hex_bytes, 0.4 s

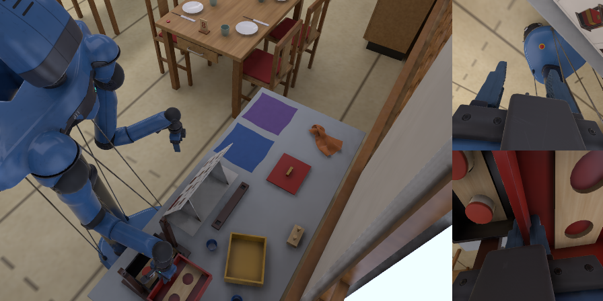R -257 1395 342, -11 98 -17, 85 0 -53, 12. L -246 1341 986, 0 100 0, -6 0 -100, 60. Base. Camera 1531, 0 82 58, 100 0 0

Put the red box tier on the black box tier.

8EA67E7C27FE7F0830FFC8008008008008008005CA800800800
